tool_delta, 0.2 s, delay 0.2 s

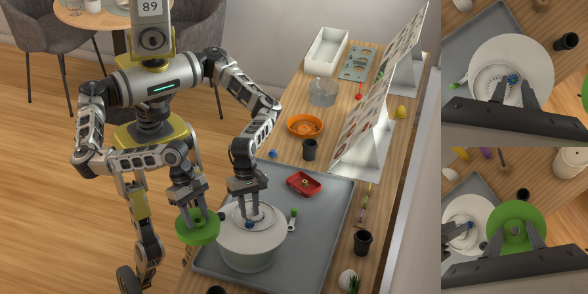R -78 1216 1235, 27 92 -27, -72 0 -70, 47. L 74 1280 1327, 10 96 -27, -93 0 -36, 30. Base. Camera 1461, -1 61 79, 100 1 0

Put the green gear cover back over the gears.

R505420504500500500490 L499462469494502517516 B500500500
